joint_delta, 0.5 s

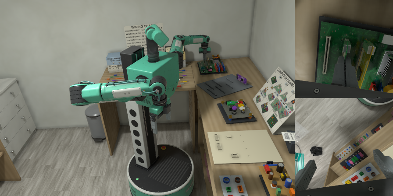R joints 14 115 5 119 121 -95 28, 381 -452 359, 0 0 -100, 0 100 0, 110. L joints 88 119 -106 48 103 -77 -131, -14 962 68, -1 0 -100, 86 51 -1, 0. Torso joints 595. Base. Camera 932 -1242 1085, -53 68 -51, 82 56 -11

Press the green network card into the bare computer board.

R500499499501499501500500 L504497498494504496496519 T501 B500500500
